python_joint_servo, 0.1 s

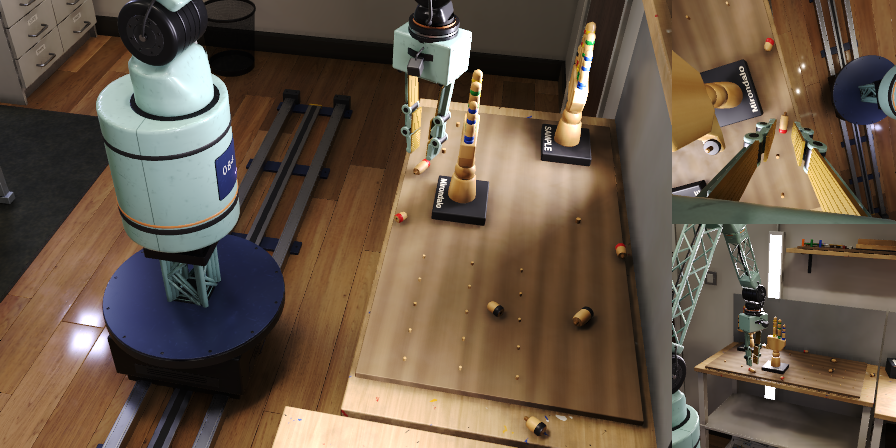R joints 10 24 127 0 28 -76, 594 -96 82, 0 0 -100, -91 41 0, 32. Torso joints 12. Base. Camera 690 -1370 917, -16 75 -64, 98 21 0
arm.servo_j([0.171, 0.426, 2.220, 0.007, 0.496, -1.323])
arm.gripper.move(0.032)
torso.move(0.012)
base.move(0.000, 0.000, 0.000)

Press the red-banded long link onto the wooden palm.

arm.servo_j([0.171, 0.442, 2.225, 0.008, 0.477, -1.324])
